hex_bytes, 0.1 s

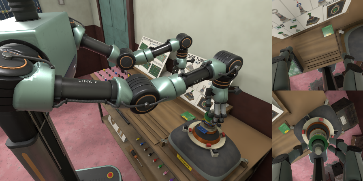R 298 468 494, 1 100 0, 3 0 -100, 58, tips 0 -38 145, 12 37 146, -12 37 146. L 236 490 827, 0 100 0, 14 0 -99, 126, tips 0 75 145, 12 -74 147, -12 -74 147. Base. Camera 760, -2 56 83, 100 4 0

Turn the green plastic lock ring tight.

80080080080180255C88E800800800800800800800800800800800800800800800000800800800800800800800800800800800800
